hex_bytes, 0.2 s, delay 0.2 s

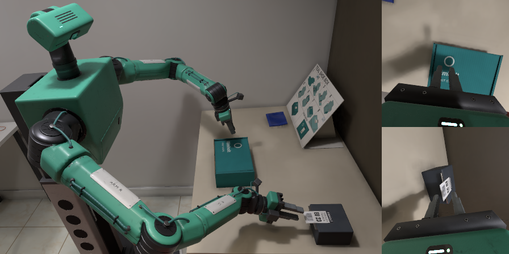R 269 845 671, 93 35 -8, 35 -94 -4, 30. L 102 773 1112, 31 95 -1, -5 0 -100, 17. Base. Camera 940, -7 55 83, 99 12 0

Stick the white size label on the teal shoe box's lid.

8088288A68008197F5DD48007FC801800800800D82800800800
